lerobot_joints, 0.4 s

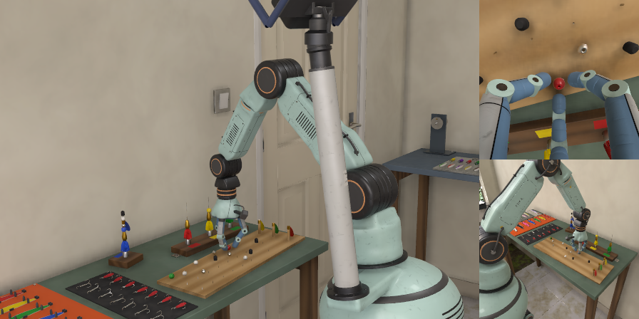R joints 7 32 106 2 34 -53, 462 -55 30, -1 1 -100, 71 70 0, 25, tips 0 -20 146, 18 10 146, -18 10 146. Torso joints 265. Base. Camera -676 1250 679, 62 -75 -22, -77 -63 -2
{"j1.pos": 6.6, "j2.pos": 32.4, "j3.pos": 105.7, "j4.pos": 2.3, "j5.pos": 34.0, "j6.pos": -53.2, "grip.pos": 17, "thumb_x.pos": 0.0, "thumb_y.pos": -19.9, "thumb_z.pos": 146.2, "index_x.pos": 17.7, "index_y.pos": 10.3, "index_z.pos": 146.5, "middle_x.pos": -17.8, "middle_y.pos": 10.0, "middle_z.pos": 146.4, "t1.pos": 265.1, "forward.pos": 0.0, "left.pos": 0.0, "turn_left.pos": 0.0}

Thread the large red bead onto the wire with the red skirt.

{"j1.pos": 6.6, "j2.pos": 33.1, "j3.pos": 105.6, "j4.pos": 2.3, "j5.pos": 33.3, "j6.pos": -53.2, "grip.pos": 9, "thumb_x.pos": 0.0, "thumb_y.pos": -14.0, "thumb_z.pos": 146.2, "index_x.pos": 12.2, "index_y.pos": 6.5, "index_z.pos": 146.6, "middle_x.pos": -12.3, "middle_y.pos": 7.2, "middle_z.pos": 146.5, "t1.pos": 265.1, "forward.pos": -0.1, "left.pos": 0.0, "turn_left.pos": 0.0}
